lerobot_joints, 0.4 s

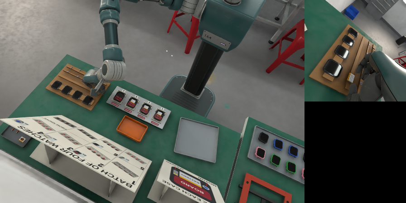R joints 110 45 -126 92 -105 92 -49, 568 -323 16, 0 1 -100, 7 -100 -1, 17, tips 17 24 106, 17 67 107, 6 44 74, -10 40 66, -21 39 59. Torso joints 552. Base. Camera 892 92 827, -45 -19 -87, -53 85 9
{"j1.pos": 110.3, "j2.pos": 45.3, "j3.pos": -125.7, "j4.pos": 92.1, "j5.pos": -105.0, "j6.pos": 92.3, "j7.pos": -49.3, "grip.pos": 17, "thumb_x.pos": 17.0, "thumb_y.pos": 24.0, "thumb_z.pos": 106.1, "index_x.pos": 17.3, "index_y.pos": 67.2, "index_z.pos": 107.0, "middle_x.pos": 6.0, "middle_y.pos": 43.9, "middle_z.pos": 73.8, "ring_x.pos": -9.7, "ring_y.pos": 40.2, "ring_z.pos": 65.9, "little_x.pos": -21.3, "little_y.pos": 39.3, "little_z.pos": 59.5, "t1.pos": 551.8, "forward.pos": 0.0, "left.pos": 0.0, "turn_left.pos": 0.0}

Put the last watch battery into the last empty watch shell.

{"j1.pos": 108.8, "j2.pos": 44.3, "j3.pos": -125.9, "j4.pos": 90.1, "j5.pos": -105.3, "j6.pos": 91.4, "j7.pos": -49.7, "grip.pos": 16, "thumb_x.pos": 16.9, "thumb_y.pos": 25.3, "thumb_z.pos": 106.2, "index_x.pos": 16.9, "index_y.pos": 68.5, "index_z.pos": 107.3, "middle_x.pos": 6.2, "middle_y.pos": 43.5, "middle_z.pos": 74.3, "ring_x.pos": -9.7, "ring_y.pos": 40.2, "ring_z.pos": 65.9, "little_x.pos": -20.6, "little_y.pos": 38.8, "little_z.pos": 59.6, "t1.pos": 551.8, "forward.pos": 0.0, "left.pos": 0.1, "turn_left.pos": 0.0}
